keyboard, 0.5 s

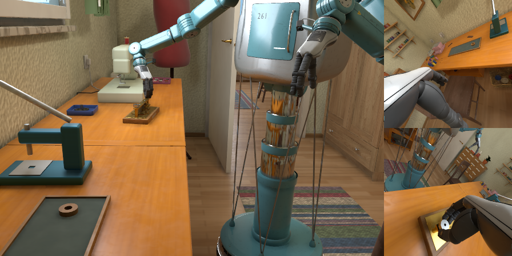R -207 328 1616, 0 100 0, 40 0 -92, 22, tips 15 28 124, 24 65 125, 7 65 125. L 279 143 836, 0 100 0, 60 0 80, 96, tips 15 12 123, 21 -106 124, 4 -106 125. Base. Camera 413, 1 29 96, 100 -2 0

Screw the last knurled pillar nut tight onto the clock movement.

R> f1 e20 x18 thumb 0 10 -2 index 0 -1 -1 middle -1 -8 -1
